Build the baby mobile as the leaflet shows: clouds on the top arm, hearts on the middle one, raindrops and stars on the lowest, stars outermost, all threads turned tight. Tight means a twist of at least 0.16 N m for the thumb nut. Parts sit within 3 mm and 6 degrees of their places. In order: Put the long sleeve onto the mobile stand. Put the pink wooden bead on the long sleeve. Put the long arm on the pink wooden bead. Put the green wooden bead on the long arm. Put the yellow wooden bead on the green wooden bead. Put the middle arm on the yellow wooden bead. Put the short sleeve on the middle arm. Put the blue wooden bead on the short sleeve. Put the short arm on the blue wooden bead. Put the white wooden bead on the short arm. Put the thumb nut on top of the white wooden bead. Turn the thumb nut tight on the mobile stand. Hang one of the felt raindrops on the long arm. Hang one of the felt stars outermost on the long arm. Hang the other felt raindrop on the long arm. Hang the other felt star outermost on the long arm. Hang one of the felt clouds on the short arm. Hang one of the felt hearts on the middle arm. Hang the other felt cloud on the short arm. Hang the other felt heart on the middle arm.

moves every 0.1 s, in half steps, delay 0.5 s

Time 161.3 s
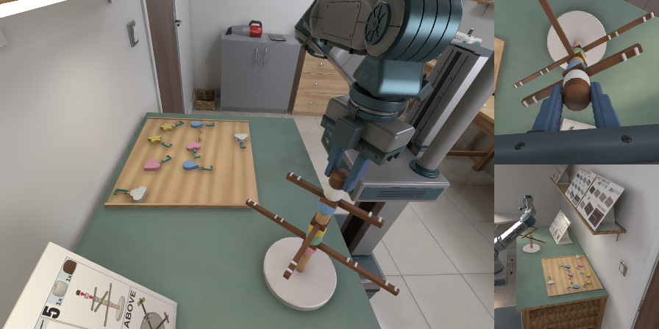C540 R543571328500600500532500405030e546526414

R500498503499614501500
R500498503499614501500
R500498503499612501500
R500498503499612501500
R500498503500614500500
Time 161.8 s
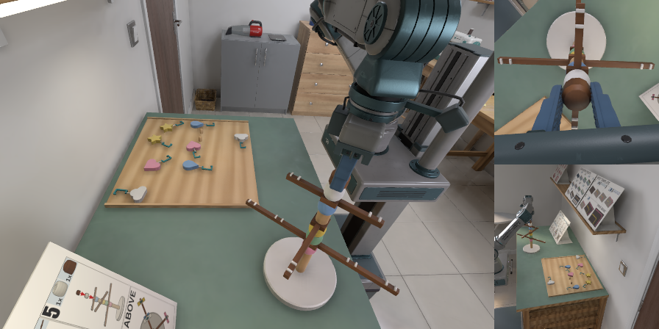C540 R543572328500600500434500425030e553517415

R500498503500614500500
R500498503499614501500
R500498503499614501500
R500498503499614499500e513492499
R500498503499614499500e497502503
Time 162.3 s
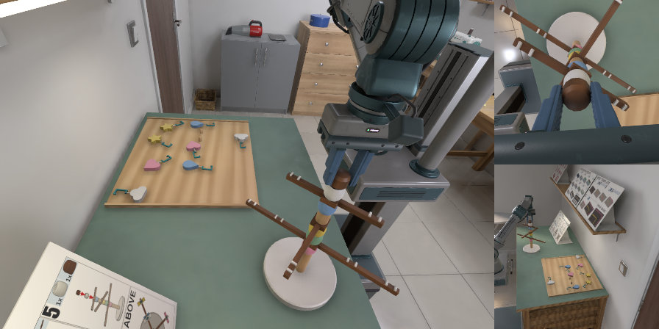C540 R543572328500600500400500508030e560512414

R500498503499614499500e500500503
R500498503499614499500e501498501
R501498501497614500500e504496501
R501498501497614500500e501498501
R501498501497612500500e497500503
